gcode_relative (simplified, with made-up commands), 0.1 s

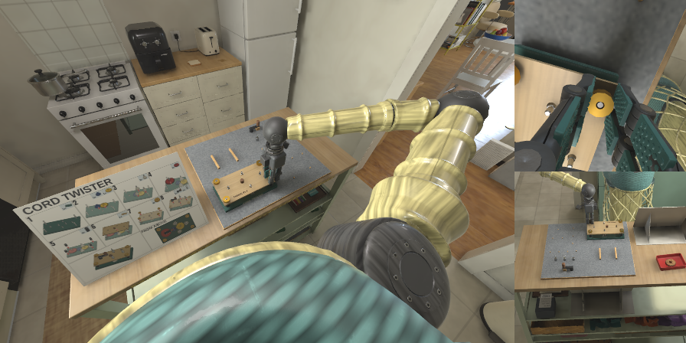R 472 -382 989, 0 0 -100, -100 10 0, 23. Base. Head -36 50. Camera 113 -46 1594, 52 -38 -76, -59 -81 0

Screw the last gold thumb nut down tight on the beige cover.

G91 G1 X0.0 Y0.0 Z-0.3 A0.1 B-0.1 C-0.2 S36.3
